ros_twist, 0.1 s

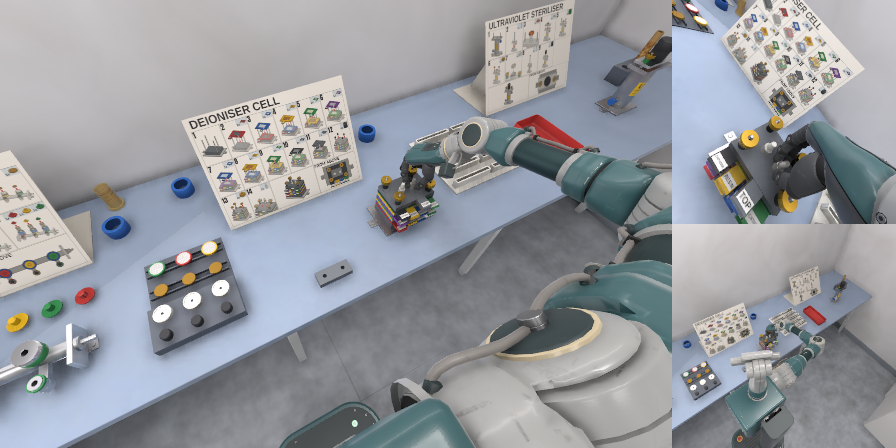R 510 -459 121, 1 -1 -100, 91 41 0, 8, tips 15 34 124, 24 56 125, 7 57 125, -10 43 56, -22 42 51. Base. Head -27 55. Camera 118 -40 715, 51 -25 -82, -45 -89 0

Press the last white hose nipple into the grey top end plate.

twist: {linear: {x: 0.001, y: -0.002, z: 0.004}, angular: {x: 0.01, y: 0.00, z: -0.04}}
gripper: {position: 0.008}
thumb: {thumb_x: 0.000, thumb_y: -0.021, thumb_z: 0.000}
index: {index_x: 0.001, index_y: 0.022, index_z: 0.002}
middle: {middle_x: 0.001, middle_y: 0.021, middle_z: 0.001}
ring: {ring_x: 0.000, ring_y: 0.000, ring_z: 0.000}
little: {little_x: 0.000, little_y: 0.000, little_z: 0.000}
cmd_vel: {linear: {x: 0.000, y: 0.000}, angular: {z: 0.00}}
head: {pan: 0.00, tilt: 0.00}
